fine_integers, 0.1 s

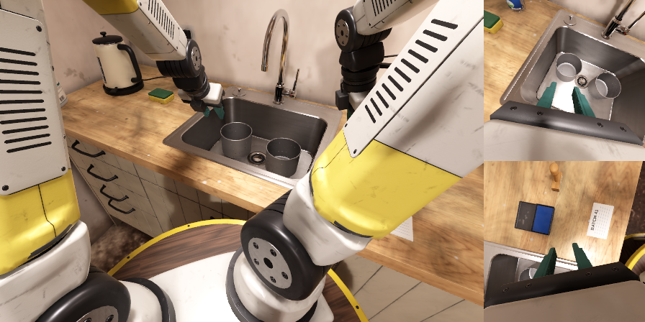R 300 -452 1054, -9 -26 -96, -94 34 0, 39. L 579 -146 1025, 47 -32 -82, -56 -83 0, 38. Camera -58 -28 1408, 70 -23 -68, -32 -95 0
29999,-45249,105389,16629,-23830,2370,3876,57858,-14623,102497,27114,-8332,8514,3846

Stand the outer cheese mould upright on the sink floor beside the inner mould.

done
